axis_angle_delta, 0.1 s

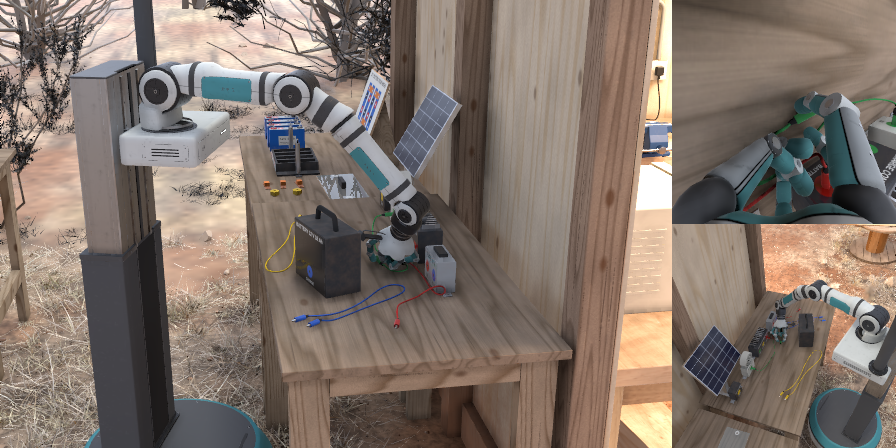R 630 42 8, -32 48 -82, 65 74 17, 46, tips 0 32 91, 33 -11 147, 20 28 147, -16 22 108, 18 6 106. Base. Camera 848 -2126 897, -15 93 -33, 99 16 -1

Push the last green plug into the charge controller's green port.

position: 0.4 -0.4 2.0; rotation: -0.78 -0.54 0.32 4.7; gripper: 4.5; thumb: 0.0 -0.4 1.0; index: 0.0 0.0 0.1; middle: 0.0 0.0 0.0; ring: 0.0 0.0 0.0; little: 0.5 0.2 -1.5
base: 0.0 0.0 0.0
